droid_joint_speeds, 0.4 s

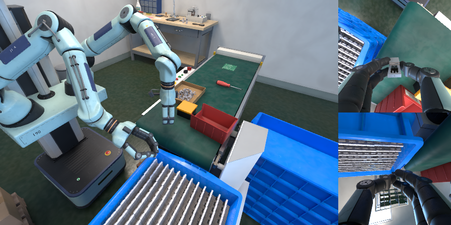R joints -63 71 -60 113 -11 -44 -14, 737 14 829, 82 24 -52, -18 97 16, 0, tips 0 -8 176, 15 9 179, -15 5 176. L joints 14 46 31 81 -67 79 -46, 686 210 845, 4 -3 -100, -60 80 -4, 17, tips 0 20 176, 15 -19 178, -15 -20 178. Torso joints 394. Camera 998 -307 1381, -39 67 -64, 85 53 3

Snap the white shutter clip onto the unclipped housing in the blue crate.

[0.45, -0.01, 0.26, -0.56, -0.62, 0.76, 0.14, 1.00, 0.000, 0.000, 0.000, 0.000, 0.000, 0.000, 0.000, 0.000, 0.000, 0.00, 0.00, 0.00, 0.00, 0.00, 0.00, 0.00, 0.98, 0.000, 0.000, 0.000, 0.000, 0.000, 0.000, 0.000, 0.000, 0.000, 0.000]
